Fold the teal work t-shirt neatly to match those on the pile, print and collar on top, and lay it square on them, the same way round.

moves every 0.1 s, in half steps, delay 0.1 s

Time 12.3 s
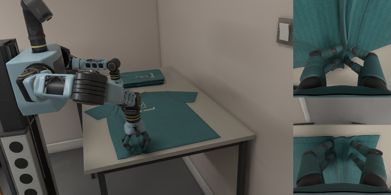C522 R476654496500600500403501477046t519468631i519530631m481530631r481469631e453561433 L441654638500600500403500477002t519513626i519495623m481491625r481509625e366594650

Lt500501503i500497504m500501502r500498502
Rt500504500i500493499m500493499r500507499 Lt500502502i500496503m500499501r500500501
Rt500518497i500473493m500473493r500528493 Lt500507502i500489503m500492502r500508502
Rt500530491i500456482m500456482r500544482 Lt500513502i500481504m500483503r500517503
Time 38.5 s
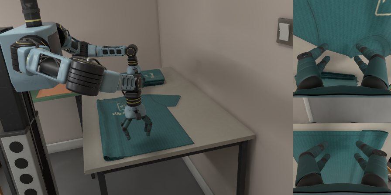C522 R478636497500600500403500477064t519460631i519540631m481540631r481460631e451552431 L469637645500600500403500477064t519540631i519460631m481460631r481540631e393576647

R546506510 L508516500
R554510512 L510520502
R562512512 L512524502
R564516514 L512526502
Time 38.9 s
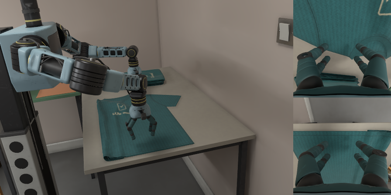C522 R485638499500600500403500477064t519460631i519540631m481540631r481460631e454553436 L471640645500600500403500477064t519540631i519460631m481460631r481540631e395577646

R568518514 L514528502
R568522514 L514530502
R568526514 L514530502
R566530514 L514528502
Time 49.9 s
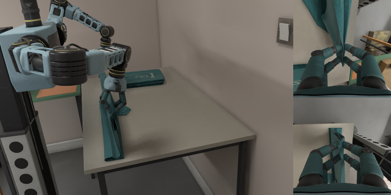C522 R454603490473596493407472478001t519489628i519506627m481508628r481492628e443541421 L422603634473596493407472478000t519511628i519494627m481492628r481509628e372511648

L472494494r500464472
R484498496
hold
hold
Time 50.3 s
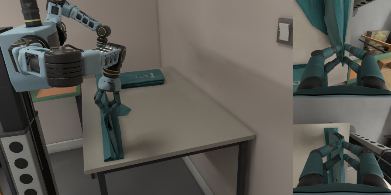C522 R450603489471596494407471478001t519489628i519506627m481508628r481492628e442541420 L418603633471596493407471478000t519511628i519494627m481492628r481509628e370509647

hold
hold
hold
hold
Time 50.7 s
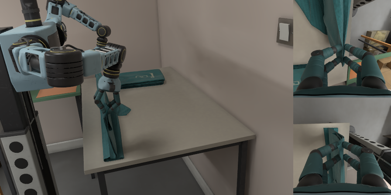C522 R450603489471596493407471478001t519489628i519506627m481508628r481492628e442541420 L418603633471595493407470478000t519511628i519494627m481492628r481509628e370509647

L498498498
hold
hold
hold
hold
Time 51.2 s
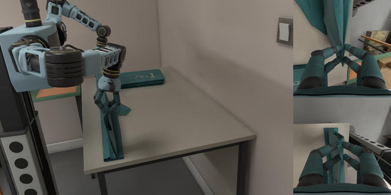C522 R450603489471596493407471478001t519489628i519506627m481508628r481492628e442541420 L418603633471595493407470478000t519511628i519494627m481492628r481509628e370509647

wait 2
R494492496 L494492498
R490486496 L490486498
R486480494 L484480496
R482478494 L482478496
R482478494 L482476496
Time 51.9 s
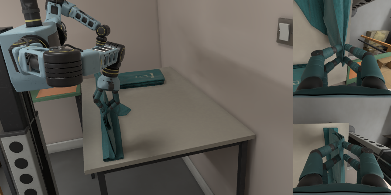C522 R449600488471596494407471478001t519489628i519506627m481508628r481492628e441540419 L417600633471596493407471478000t519511628i519494627m481492628r481509628e368507645

R484480496 L484478496
R488486496
hold
R496496498 L496496500
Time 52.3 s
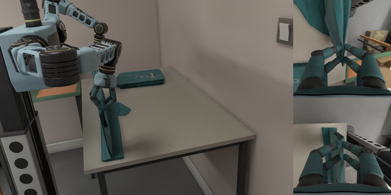C522 R447598488471596494407471478001t519489628i519506627m481508628r481492628e440539418 L415598633471596493407470478000t519511628i519494627m481492628r481509628e366505644

hold
hold
hold
hold
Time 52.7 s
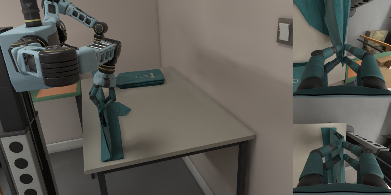C522 R447598488471596493407471478001t519489628i519506627m481508628r481492628e440539418 L415598633471595493407470478000t519511628i519494627m481492628r481509628e366505643

hold
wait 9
R506504500 L506504500
R514510502 L514510502
R522518504 L522518504
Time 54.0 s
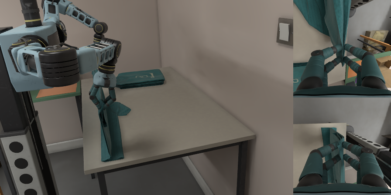C522 R447598488471596493407471478001t519489628i519506627m481508628r481492628e441540419 L415598633471596493407470478000t519511628i519494627m481492628r481509628e367505644

R526520506 L526522506
R528524506 L528522506
R530524506 L528524506
R530526504 L528526506
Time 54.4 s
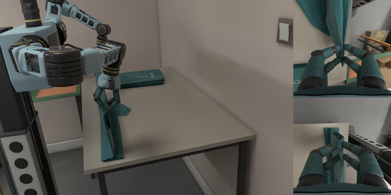C522 R451601489471595493407470478001t519489628i519506627m481508628r481492628e443541421 L420601634471595493407470478000t519511628i519494627m481492628r481509628e371510648

R530528504 L530528506
R530532506 L532530506
R532534506 L532532506e530542520
R532536506e518508520 L530536508
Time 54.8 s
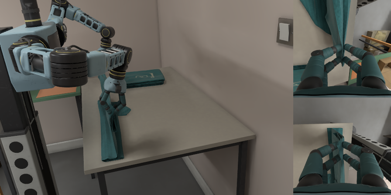C522 R457607490471595493407470478001t519489628i519506627m481508628r481492628e446543423 L425607635471595493407470478000t519511628i519494627m481492628r481509628e376517652

R532538506e518504520 L530538508
R530540506 L530540506
R530540506 L530542506
R530542506 L532542506
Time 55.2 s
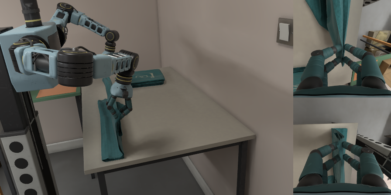C522 R462612491471595493407470478001t519489628i519506627m481508628r481492628e449544427 L430612636471595493407470478000t519511628i519494627m481492628r481509628e379526655

R530540504 L530542506
R522532502 L520530504
hold
hold
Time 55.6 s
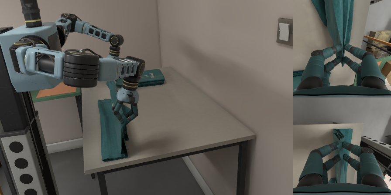C522 R466618492471595493407470478001t519489628i519506627m481508628r481492628e451546429 L434618637471595493407470478000t519511628i519494627m481492628r481509628e380539657

hold
hold
L498498500
hold
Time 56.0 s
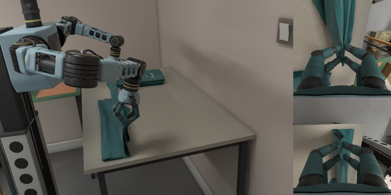C522 R467619492471596493407471478001t519489628i519506627m481508628r481492628e451546429 L435619637471595493407470478000t519511628i519494627m481492628r481509628e380540657

hold
hold
hold
hold
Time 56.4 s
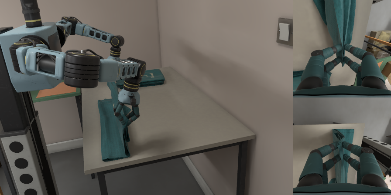C522 R467619492471596493407471478001t519489628i519506627m481508628r481492628e451546429 L435619637471595493407470478000t519511628i519494627m481492628r481509628e380540657

hold
hold
hold
hold
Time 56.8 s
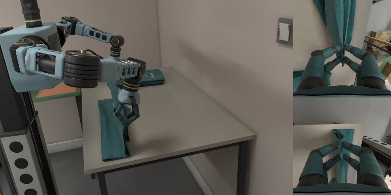C522 R467619492471596493407471478001t519489628i519506627m481508628r481492628e451546429 L435619637471595493407470478000t519511628i519494627m481492628r481509628e380540657

hold
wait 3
R506508500 L504508500
R512516502 L510516502
R518526504 L516526504
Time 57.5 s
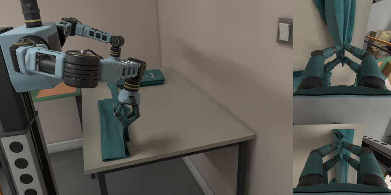C522 R467620493471596494407470478001t519489628i519506627m481508628r481492628e451546430 L436620637471595493407470478000t519511628i519494627m481492628r481509628e379546657

R524532504 L520532506
R526536504 L524536504
R530538504 L528538504
R532540506 L532540504
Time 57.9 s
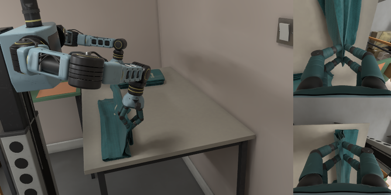C522 R471625494471595493407470478001t519489628i519506627m481508628r481492628e453549433 L439625639471595493407470478000t519511628i519494627m481492628r481509628e380561654

R534542506 L534542504
R534544506 L536544506
R536544506 L536544506
R536544508 L536544506
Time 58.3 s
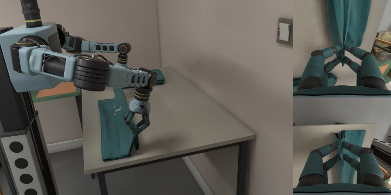C522 R478633495471595493407470478001t519489628i519506627m481508628r481492628e455552438 L446633640471595493407470478000t519511628i519494627m481492628r481509628e385571651

R538544508 L538544506
R540544508 L538544508
R540544508 L540542508
R540542508 L540540508
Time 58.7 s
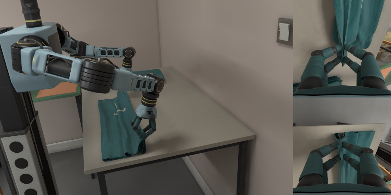C522 R484639497471595493407470478001t519489628i519506627m481508628r481492628e458556444 L451639641471595493407470478000t519511628i519494627m481492628r481509628e391577647

R540540506 L540538508
R540536506 L540536508
R538534506 L538534508
R538530508 L538530506
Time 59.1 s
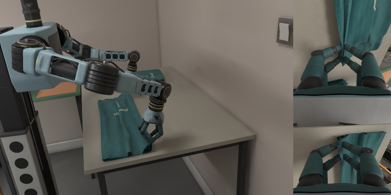C522 R490645498471595493407470478001t519489628i519506627m481508628r481492628e459560450 L458645643471595493407470478000t519511628i519494627m481492628r481509628e398581643

R536528508 L536526506
R534524508 L534522506
R530520506 L530520506
R520514502 L520512504
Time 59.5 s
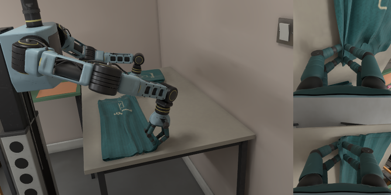C522 R496650500471595494407470478001t519489628i519506627m481508628r481492628e460563458 L464650644471595493407470478000t519511628i519494627m481492628r481509628e405582639

R510506500
hold
hold
hold
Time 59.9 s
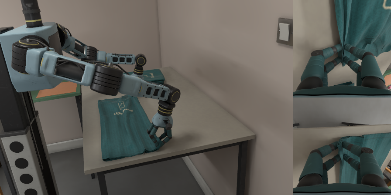C522 R497651500471596493407470478001t519489628i519506627m481508628r481492628e460564459 L465651645471595493407470478000t519511628i519494627m481492628r481509628e407582638

hold
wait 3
R500500498 L502498500
R504500500 L506500500
R508502500 L512500502
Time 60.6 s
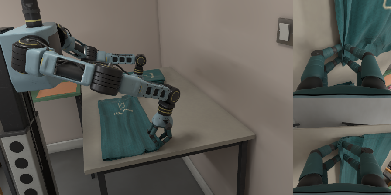C522 R498651500471596493407471478001t519489628i519506627m481508628r481492628e460564460 L466651645471595493407470478000t519511628i519494627m481492628r481509628e407582638

R510502502 L516500502
R510502502 L520500502
R510502502 L520500502
R512500500 L520500504
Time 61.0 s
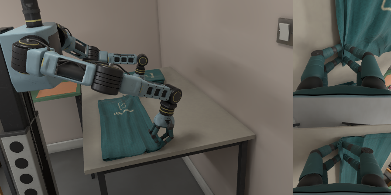C522 R500651501471596493407471478001t519489628i519506627m481508628r481492628e461565462 L469651646471595493407470478000t519511628i519494627m481492628r481509628e411582636

R512500500 L518500502
R510500500 L516500504
R508502500 L514500502
hold
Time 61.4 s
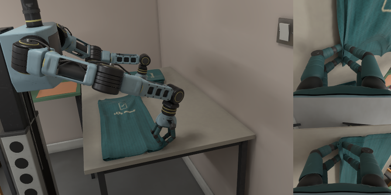C522 R502652501471596493407470478001t519489628i519506627m481508628r481492628e461565465 L472651646471595493407470478000t519511628i519494627m481492628r481509628e414581634

R502500500 L504498500
hold
hold
hold
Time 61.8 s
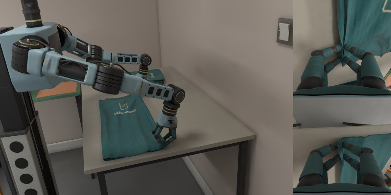C522 R502652501471596493407471478001t519489628i519506627m481508628r481492628e461565466 L473651646471595493407470478000t519511628i519494627m481492628r481509628e415581633

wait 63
R500496498 L500498500
R502496500t500522488i500469477m500467476r500533476 L504498500t500478488i500530478m500532477r500467476
R506496500t500516493i500477486m500475485r500525485 L506498500t500484492i500522486m500524485r500475484
R506496500t500501500i500498499m500496498r500504498 L508496500500500498500t500499500i500502499m500504498r500495498
R508498500500500498500t500491503i500513504m500511503r500489503 L508496500t500510503i500486504m500488503r500511503
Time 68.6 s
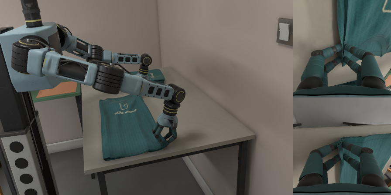C522 R503651501471596493407471478001t519489628i519506627m481508628r481492628e461566467 L473651647471595493407470478001t519511628i519494627m481492628r481509628e417581633

R508496500t500489503i500516504m500514503r500486503 L508496502t500511503i500484504m500485503r500513503
R510496500500500496500t500485502i500521503m500519503r500481503 L510496502502500496500t500515502i500480503m500480503r500518502
R510496502502500496500t500493501i500510501m500510501r500490501 L510494500502500496500t500506501i500490502m500491502r500509501
R512496502502500494500t500495500i500507500m500507500r500493500 L512494500502500494500t500505500i500493500m500493500r500507500
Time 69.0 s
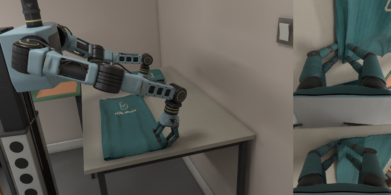C522 R505651502472596493407472478030t519476631i519523631m481523631r481477631e461566469 L475651647472596493407472478030t519524631i519478631m481477631r481522631e418580632

R512494502502500494500t500497500i500504500m500504500r500496500 L512494500502500494500t500503500i500496500m500496500r500504500
R510492500502500492500i500503500 L512492502502500494500
R510492500t500497500i500503500m500503500 L510492502502500492500t500503500i500497500m500497500r500503500
R508492500502500492500r500498500 L510490500
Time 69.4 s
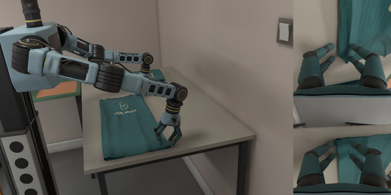C522 R507650502475597494406475478039t519472631i519528631m481528631r481472631e461565469 L478651648475597494406474478038t519527631i519473631m481472631r481527631e418580632

R508490502t500498500i500502500m500502500r500498500 L508488500502500492500t500502500i500498500m500498500r500502500
R508486502502500492500 L508486500
R508484500502500492500 L508484500502500492500
R508484498502500492500 L508482500502500492500i500499500r500501500
